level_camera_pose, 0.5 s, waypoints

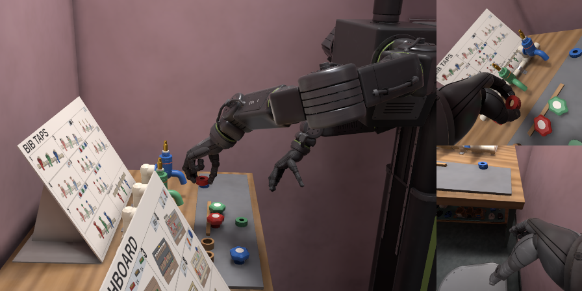R 231 595 1328, 8 84 -53, -88 31 36, 81, tips 13 -10 103, 18 89 104, 3 90 105, -11 90 102, -24 88 86. L -27 438 1009, 1 100 0, 95 0 -30, 25, tips 13 -20 104, 20 -57 105, 5 -57 105, -8 -36 47, -19 -36 42. Camera 570, 1 33 94, 100 -3 0
R558649582508584447412531536081t500500500i500500500m500500500r500500500l500500500 L493609502501600500595500470025t500500500i500500500m500500500r500500500l500500500

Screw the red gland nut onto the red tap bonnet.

L470594484500600500600500504009t502482495i499507498m499509497r500499499
